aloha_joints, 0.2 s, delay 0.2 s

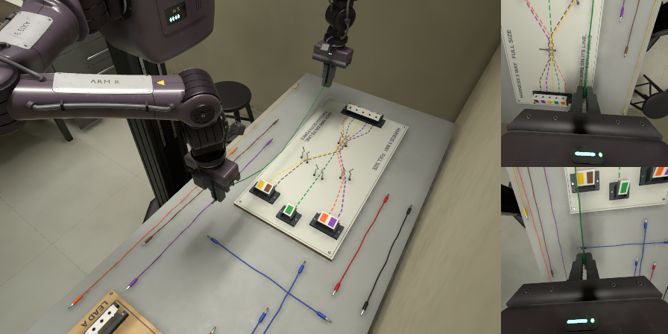R joints 89 62 -104 117 -74 -5 55, 402 -242 174, 1 6 -100, 100 -2 1, 6. L joints 96 72 -111 113 -72 -2 39, 407 319 174, 1 -6 -100, -100 1 -1, 6. Torso joints 828. Base. Camera 735 -578 772, -39 55 -74, 82 57 -1
[1.670, 1.256, -1.933, 1.968, -1.259, -0.034, 0.681, 0.06, 1.561, 1.086, -1.811, 2.044, -1.290, -0.095, 0.955, 0.06, 0.828, 0.000, 0.000, 0.000]

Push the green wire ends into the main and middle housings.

[1.683, 1.218, -1.904, 1.636, -1.262, 0.118, 0.415, 0.00, 1.578, 0.844, -1.772, 1.835, -1.261, -0.008, 0.990, 0.00, 0.829, 0.000, 0.000, 0.000]
